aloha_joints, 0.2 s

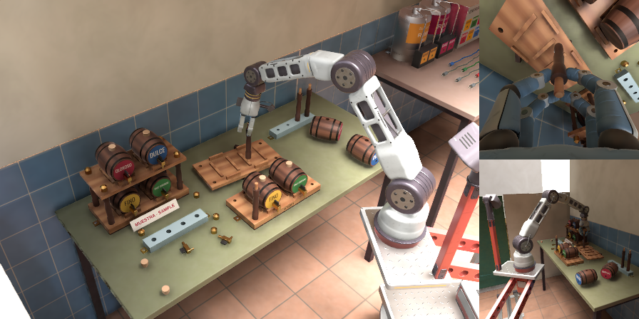R joints 42 32 84 6 55 -125, 802 -417 225, 17 -3 -98, 16 99 0, 16, tips 18 -16 145, 18 16 145, -18 5 141, -18 -5 141. Torso joints 366. Base. Camera 925 1134 1329, -5 -78 -63, -100 6 0
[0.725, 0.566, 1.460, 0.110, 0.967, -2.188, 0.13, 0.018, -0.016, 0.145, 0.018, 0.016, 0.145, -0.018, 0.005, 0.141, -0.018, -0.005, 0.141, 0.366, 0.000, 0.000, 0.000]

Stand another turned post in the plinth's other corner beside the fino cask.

[0.632, 0.551, 1.473, 0.097, 0.963, -2.090, 0.01, 0.018, 0.010, 0.131, 0.019, -0.022, 0.123, -0.018, -0.019, 0.126, -0.018, 0.019, 0.126, 0.366, 0.000, 0.000, 0.000]
